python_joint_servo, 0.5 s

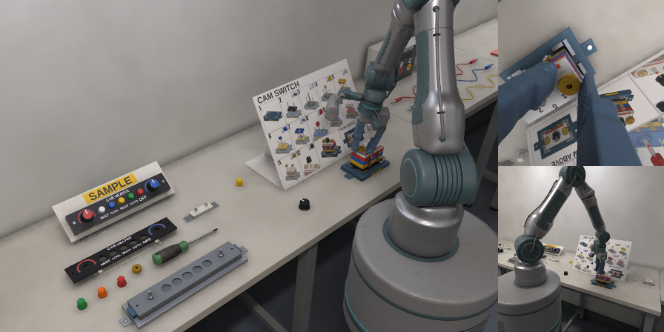R joints 27 28 124 17 27 -3, 441 -173 93, 8 10 -99, 62 78 13, 29. Torso joints 169. Base. Camera -475 775 956, 69 -42 -59, -52 -86 0
arm.servo_j([0.470, 0.493, 2.167, 0.288, 0.469, -0.055])
arm.gripper.move(0.029)
torso.move(0.169)
base.move(0.000, 0.000, 0.000)

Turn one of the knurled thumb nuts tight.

arm.servo_j([0.445, 0.474, 2.206, 0.160, 0.351, 0.989])
arm.gripper.move(0.017)
